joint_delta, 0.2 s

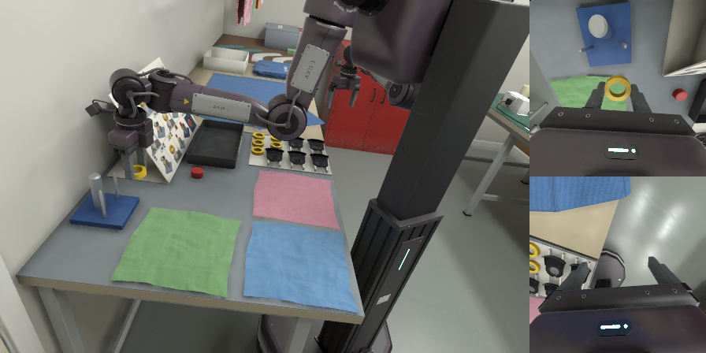R joints 14 -9 17 87 -57 -105 41, 494 -213 148, 0 0 -100, 0 -100 0, 110. L joints 0 10 65 90 26 -100 -39, 198 630 137, 0 0 -100, 79 -61 0, 45. Torso joints 900. Base. Camera -538 678 606, 73 -41 -55, -42 -90 12

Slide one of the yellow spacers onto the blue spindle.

L507535514466519495534490 B500500500
